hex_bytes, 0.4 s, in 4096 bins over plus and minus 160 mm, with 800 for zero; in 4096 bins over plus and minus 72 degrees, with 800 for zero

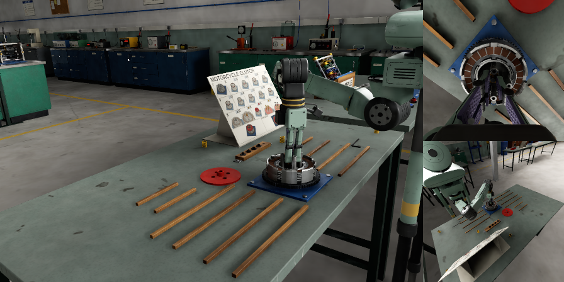R 219 382 992, 0 100 -1, -11 1 99, 13. Base. Camera 468, -1 31 95, 100 4 0

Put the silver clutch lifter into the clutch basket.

80B7F87AC800800800E3A800800800
